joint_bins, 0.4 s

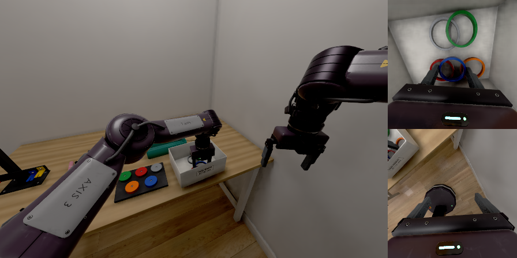R joints -24 146 40 104 -76 48 142, 459 -238 234, 0 0 -100, 0 -100 0, 110. L joints 105 -6 -125 47 -72 35 164, 613 21 35, 0 0 -100, 34 -94 0, 66. Torso joints 579. Base. Camera 146 8 533, 85 9 -52, 11 -99 0

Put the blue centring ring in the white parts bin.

128 128 128 128 128 128 128 255 127 128 128 128 129 127 128 127 128 128 128 128
